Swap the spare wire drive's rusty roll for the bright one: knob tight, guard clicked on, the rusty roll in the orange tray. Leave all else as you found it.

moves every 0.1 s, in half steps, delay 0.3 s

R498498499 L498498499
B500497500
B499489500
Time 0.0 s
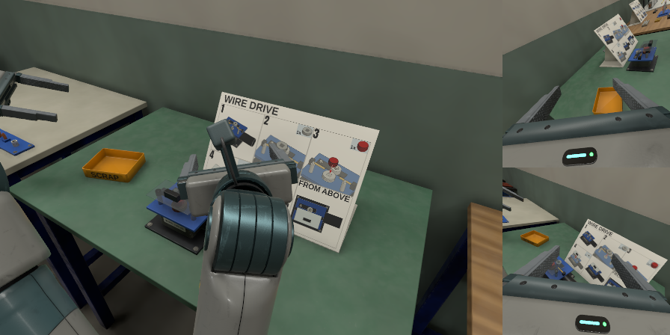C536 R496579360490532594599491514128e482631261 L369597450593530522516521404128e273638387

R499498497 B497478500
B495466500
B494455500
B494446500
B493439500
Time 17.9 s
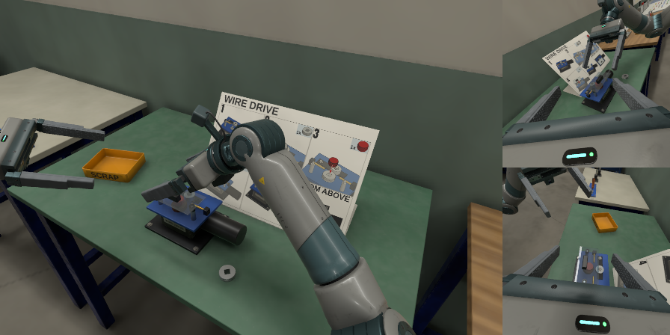C536 R459607379431560540550500586128e546612291 L423597381593530522516521404128e327638318

R499498497
R497506501500500500460
R493524503500500500460
R490544505500500500460
R487560506500498500460
R490560505500500500471
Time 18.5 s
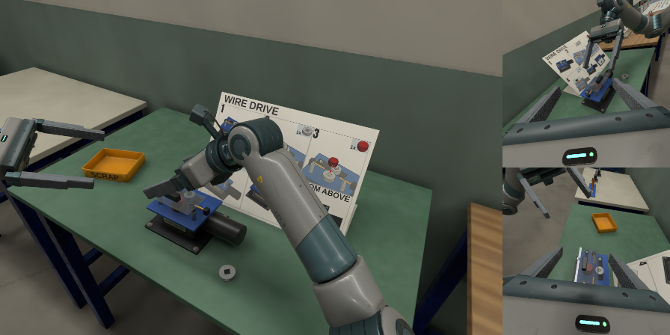C536 R459608379431560540550500586098e546612292 L423597381593530522516521404128e327638318

R493550503
R496534500500500500500
hold
hold
hold
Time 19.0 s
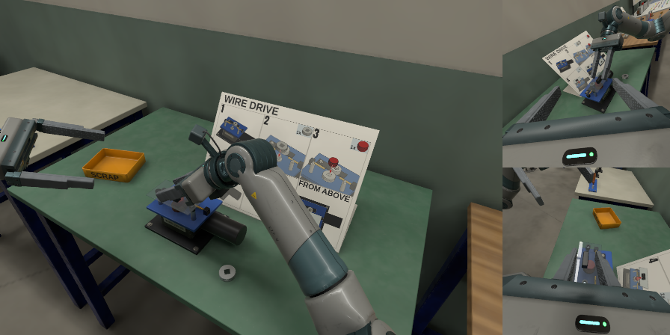C536 R457619380431560540550500586044e543617290 L423597381593530522516521404128e327638318

R499498497500500500460
R499498497500500500460
R499498497500500500468
hold
hold
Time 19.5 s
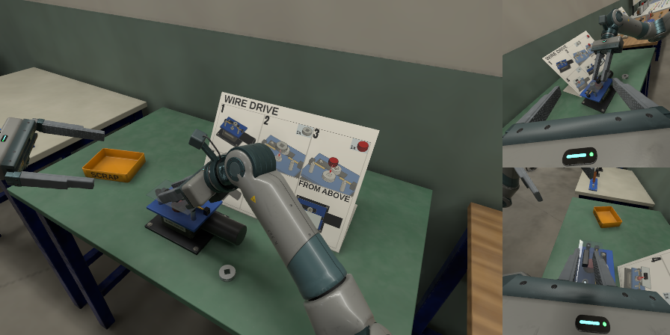C536 R457620380431560540550500587017e543618289 L423597381593530522516521404128e327638318

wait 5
R499486497
R499476497 L501500498501502503460
R499464497 L513506498503508511460
R503458495 L524512498507516523460
R512454491 L535518500510522534466
R529450480 L539522500511526539500
R557454460 L540524499510528541500
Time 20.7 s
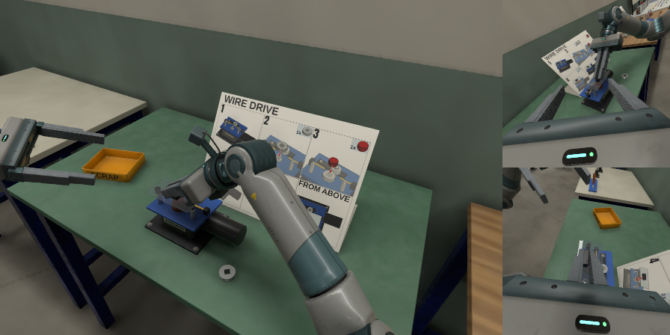C536 R457618380431560540550500587013e543617290 L423597381592532521515522404092e327637319

R586464442 L542524497509528543500
R608480425 L542522497510528541500
R619492418e577482392 L543522498512528542500
R623498415 L542524500512528542500
R622500417 L542524500512528542500
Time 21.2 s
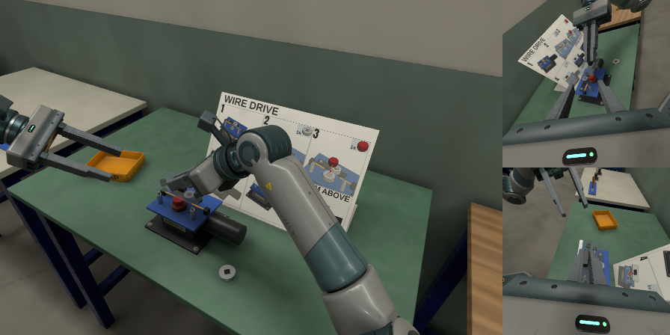C536 R464609375431560540550500586013e550612287 L431602382584553509491529405058e330625334

R622500417 L539524500512526542500
R621500416 L540522499510526541500e564424557
R622500414 L540522499510528541500e554408558
R622500414 L539522500510528541500e547396558
R622500417 L538524502512528542500e551392554
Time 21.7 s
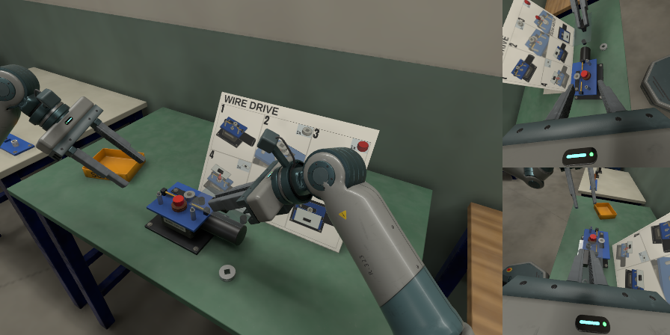C536 R489608359431560540550500586013e565606262 L440607382566575499464530412058e341612348

R618500420e530442385 L537524501512528542500e561396546
R608500425e519452399 L539524500512526542500e575402538
R597502432 L539524500511526539500e581402532
R579502442 L540522499511528539500e591406524
R562500456 L539522500511528539500e597406517
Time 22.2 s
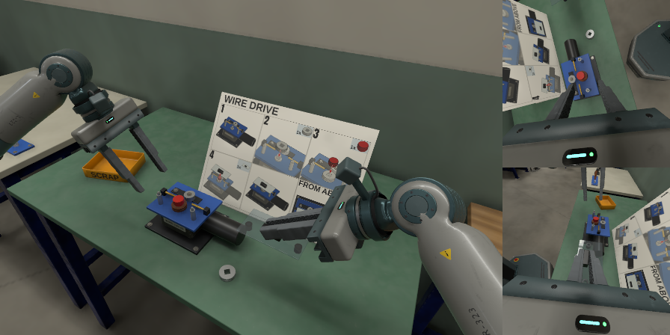C536 R514609342431560540550500586013e575594235 L449613382540591495439522424058e352592359

R538500472 L537522501511526539500e604420506
L535520500511524537500e602430498
L523514500508516526500e573454495
hold
hold
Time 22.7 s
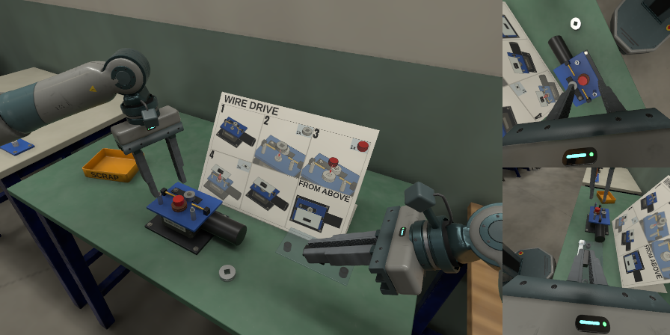C536 R530609331430560540550500587013e576590221 L458618382511599497421507439058e370573363

hold
hold
hold
hold
hold
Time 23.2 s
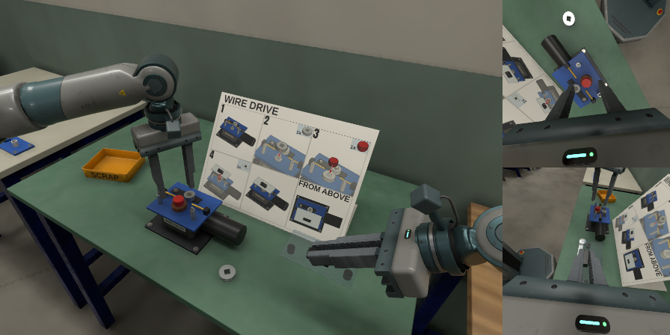C536 R531609330431560540550500587013e576589221 L461620382500600500417500445058e379567363

R498498496 L498496496
L496496495
hold
hold
hold
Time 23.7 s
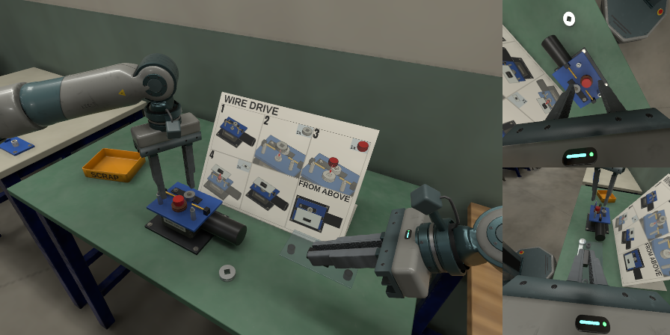C536 R531609330431560540550500587013e576590221 L461620382500600500417500445058e379567363

L497510501500502500480
L497524501
L497540501
L497546501
L496540500
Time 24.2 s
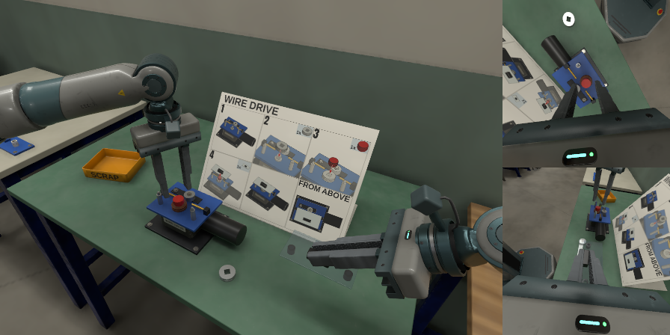C536 R531609330430560540550500587013e576590221 L461621382500600500417500445038e379567363

L497530501501506498500
L497516498500538500500
L497508498500576500500
L497500498500606500500
L498498499501620498500
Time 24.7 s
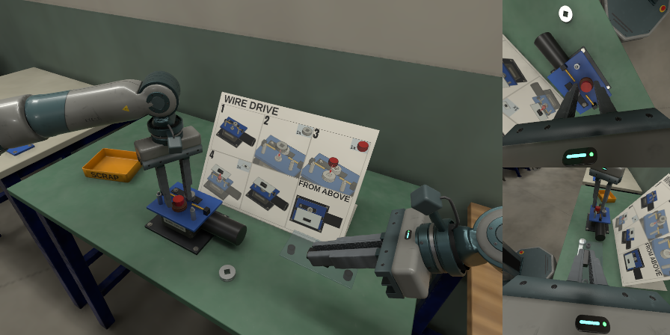C536 R531609330430560540550500587013e576590221 L461629383500600500415500447038e378571362

L498496499501624498500
L497498498500626500500
L497498498500626500500
L497498498500626500500e504492500
L498496499500624500500
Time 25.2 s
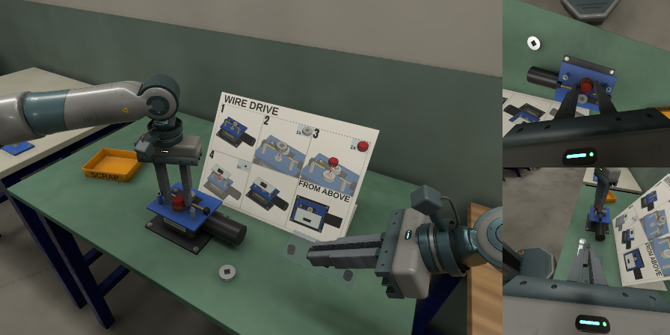C536 R531609330430560540550500587013e576590221 L461629383500600500402500518038e378569363

L498496499500618500500
L498498499500586500500
hold
hold
L497498498501504498462
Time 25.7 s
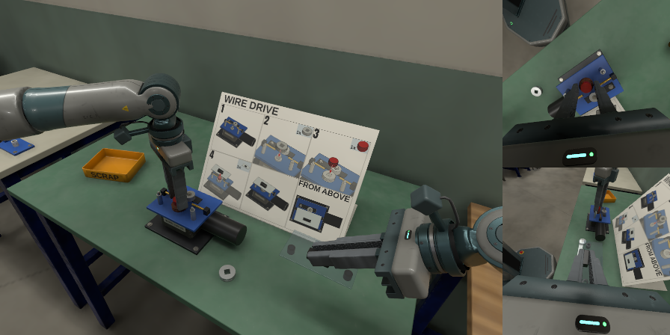C536 R531609330430560540550500587013e576590221 L461629383500600500450500587038e378567363

hold
hold
hold
hold
hold
